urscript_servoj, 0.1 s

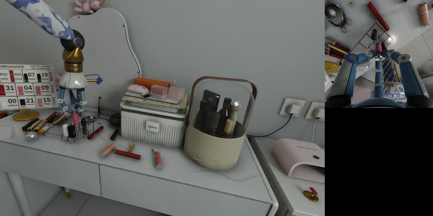R joints -2 34 9 96 -5 54 140, 525 69 130, -8 0 -100, -60 -80 5, 15, tips 0 -15 147, 13 8 146, -15 8 146. Torso joints 502. Base. Camera 370 -594 419, 63 67 -39, 75 -65 9
servoj([-0.0321, 0.5980, 0.1507, 1.6778, -0.0936, 0.9499, 2.4390])
rq_move(227)
set_thumb([0.000, -0.015, 0.147])
set_index([0.013, 0.008, 0.146])
set_middle([-0.015, 0.008, 0.146])
set_torso([0.502])
set_base([0.000, 0.000, 0.0000])

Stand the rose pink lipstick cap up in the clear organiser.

servoj([-0.0341, 0.6033, 0.1477, 1.6797, -0.0921, 0.9427, 2.4463])
rq_move(254)
set_thumb([0.000, -0.012, 0.144])
set_index([0.008, 0.005, 0.144])
set_middle([-0.010, 0.006, 0.144])
set_base([0.000, 0.000, -0.0002])
